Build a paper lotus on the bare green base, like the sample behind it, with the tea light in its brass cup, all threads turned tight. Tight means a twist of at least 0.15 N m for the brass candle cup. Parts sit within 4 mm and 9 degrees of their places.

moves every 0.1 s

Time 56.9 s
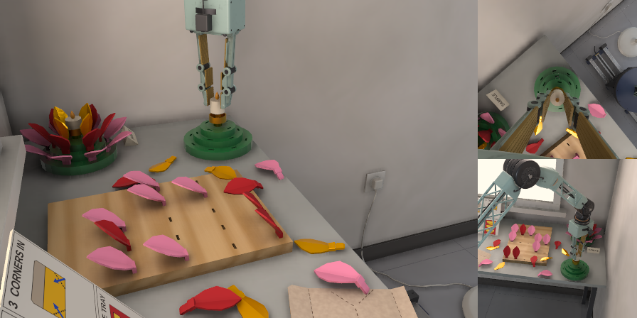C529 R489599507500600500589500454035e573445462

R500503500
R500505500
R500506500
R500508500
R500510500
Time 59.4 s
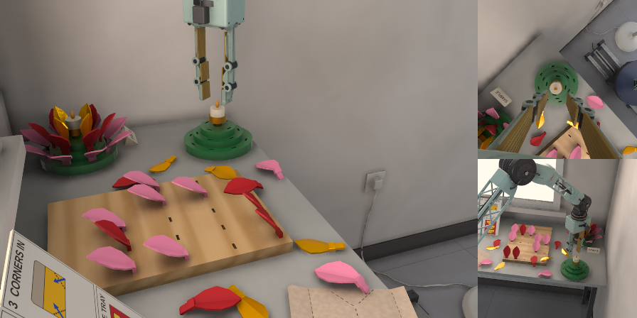C529 R488594499499600500585500447054e575441457

R491510448500514499500
R492509448500515499500
R491509448499515500500
R492510448499514500503
R492509449499514500500
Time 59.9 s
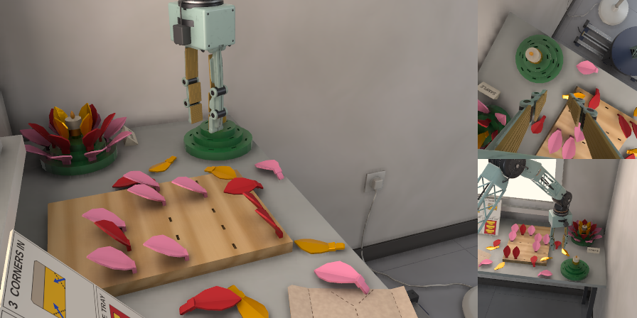C529 R484599470500600501567501426059e571439442

R492509448499515500500
R492509449499515501500
R492509449499514501504
R493509451498513500500
R493508457498512500500
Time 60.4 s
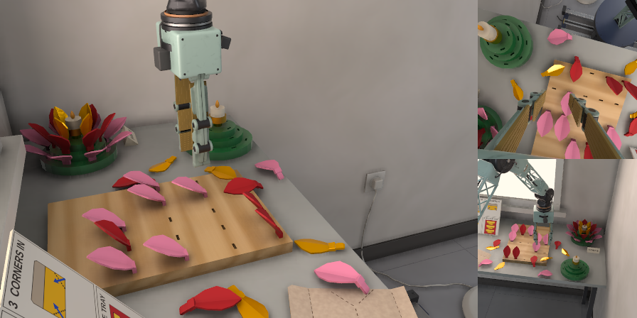C529 R480604442500600502544502410064e566440426

R495506469498509501500
R497503481498505501500
R499500492
R500500498499500500500
R500500501499500500500
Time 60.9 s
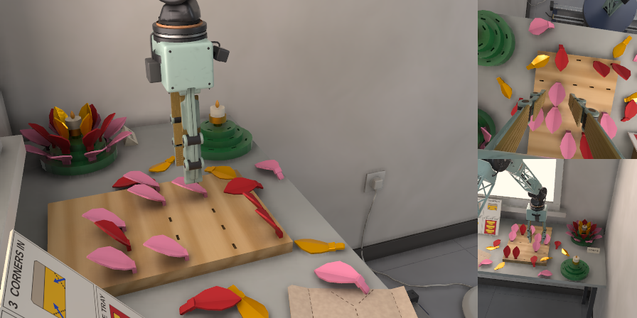C529 R479606432500600501535501406064e565441421

hold
R500500501
hold
hold
hold
R500504500
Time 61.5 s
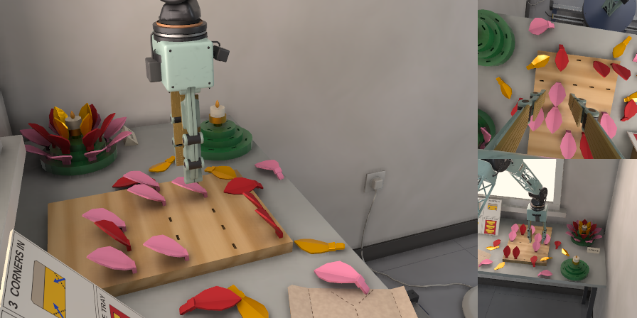C529 R479606433500600500535500406064e565441422

R500509500500499500500
R500516501
R501518501
R500516500
R500509500
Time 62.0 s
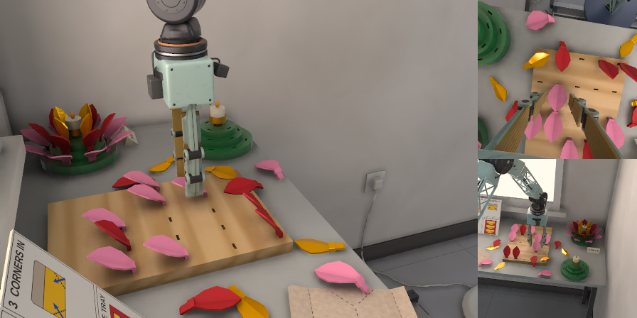C529 R479614433500600500536500407064e561445422

R500504500
hold
hold
R500500500500500500489
hold
hold
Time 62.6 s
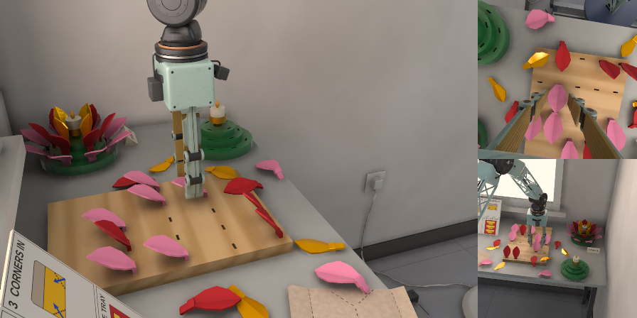C529 R479615433500600500536500407053e560445422

hold
R500499500
R500495500
R500490500
R500484500
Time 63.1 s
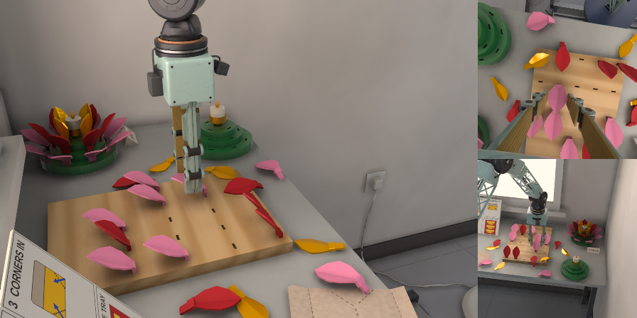C529 R479612433500600500536500407053e562444422

R500481500
R501483500
R500487500
R500493500
hold
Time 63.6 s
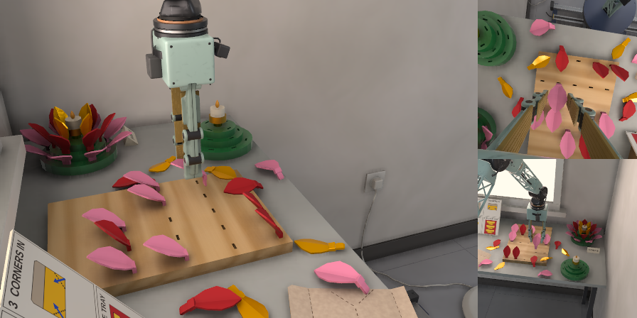C529 R479604433500600500536500407053e565440422

hold
hold
hold
R498500507500499500500
R497499516500498500500
R495499530499497501500
